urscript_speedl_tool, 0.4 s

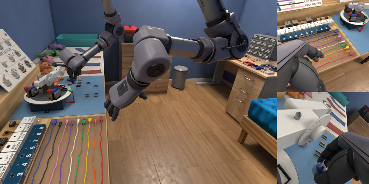R -406 475 1031, 0 100 4, -16 -4 99, 20, tips 14 27 124, 22 62 125, 5 62 125, -12 42 56, -28 39 52. L -21 300 498, 22 81 55, 94 -32 9, 96, tips 15 12 123, 26 -105 124, 5 -106 125, -16 -106 122, -40 -102 103. Base. Camera 568, 2 46 89, 100 -5 0

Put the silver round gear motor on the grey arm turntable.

speedl(in_tool([0.076, -0.190, -0.074, -0.01, 0.02, 0.09]), a=5) # right
rq_move(241) # right
set_thumb([0.000, 0.000, 0.000]) # right
set_index([0.000, 0.000, 0.000]) # right
set_middle([0.000, 0.000, 0.000]) # right
set_ring([0.000, 0.000, 0.000]) # right
set_little([0.000, 0.000, 0.000]) # right
speedl(in_tool([0.000, 0.000, 0.000, 0.00, 0.00, 0.00]), a=5) # left
rq_move(0) # left
set_thumb([0.000, 0.000, 0.000]) # left
set_index([0.000, 0.000, 0.000]) # left
set_middle([0.000, 0.000, 0.000]) # left
set_ring([0.000, 0.000, 0.000]) # left
set_little([0.000, 0.000, 0.000]) # left
set_base([0.000, 0.000, 0.000])
